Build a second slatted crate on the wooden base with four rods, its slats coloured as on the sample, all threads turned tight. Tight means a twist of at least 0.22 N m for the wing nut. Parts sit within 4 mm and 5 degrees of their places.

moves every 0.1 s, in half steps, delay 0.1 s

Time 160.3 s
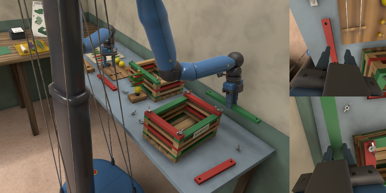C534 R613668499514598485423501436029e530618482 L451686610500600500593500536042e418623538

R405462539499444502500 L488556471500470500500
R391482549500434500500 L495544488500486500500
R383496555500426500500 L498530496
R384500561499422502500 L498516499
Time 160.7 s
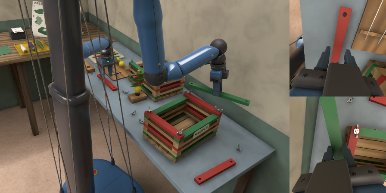C534 R593659507519598491456500410029e513622478 L449699603500600500580500559042e415623532

R389502570499420502500 L500506500
R394502580502418501500 L500502500
R403502591502414501500
R412504601500412503500
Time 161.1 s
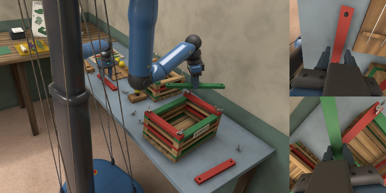C534 R568658522521598503515500401029e499623469 L448701603500600500580500559042e415623533

R424504609500412503500
R436504619502412501500
R451504627502414501500
R464506630500416500500
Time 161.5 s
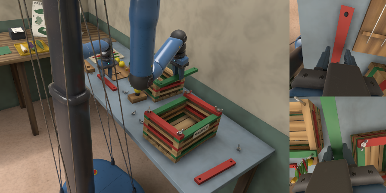C534 R551659546514598515573500432029e502623472 L448701603500600500580500559042e416623533

R477506634500418500500
R486504636502422501500
R494504635502426501500
R500504632502428501500
